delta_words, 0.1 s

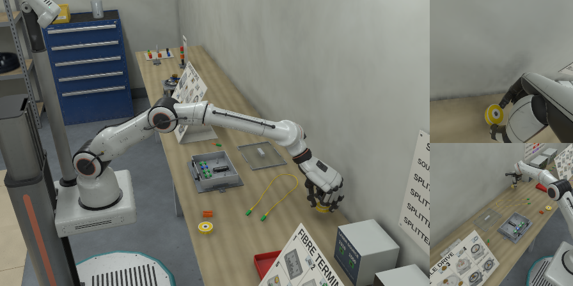R 342 897 1158, -1 100 0, 88 0 -48, 24, tips 21 35 176, 22 98 178, 9 63 90, -14 59 80, -31 59 72. Base. Camera 952, -2 48 88, 100 4 0

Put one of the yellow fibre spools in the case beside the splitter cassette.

R left 28 up 23 away 28 tipaway 0 close 15t501509498i501491498m500500499r499501499l501500500 B500500500
